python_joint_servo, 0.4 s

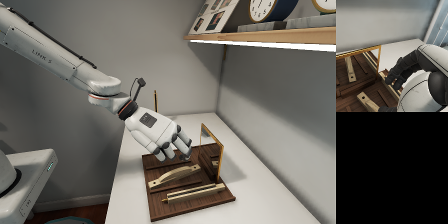R joints 1 5 126 -85 21 126, 658 -55 948, 39 19 -90, 60 -80 9, 48, tips 21 32 177, 34 101 178, 9 101 178, -14 57 94, -30 56 85. Torso joints 465. Base. Camera 539 -476 1291, 20 88 -42, 97 -23 -2
arm.servo_j([0.025, 0.085, 2.205, -1.484, 0.370, 2.193])
arm.gripper.move(0.048)
arm.move_thumb(0.021, 0.032, 0.177)
arm.move_index(0.034, 0.101, 0.178)
arm.move_middle(0.009, 0.101, 0.178)
arm.move_ring(-0.014, 0.057, 0.094)
arm.move_little(-0.030, 0.056, 0.085)
torso.move(0.465)
base.move(0.000, 0.000, 0.000)

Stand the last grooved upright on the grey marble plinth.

arm.servo_j([-0.017, 0.207, 2.171, -1.511, 0.747, 2.419])
arm.gripper.move(0.047)
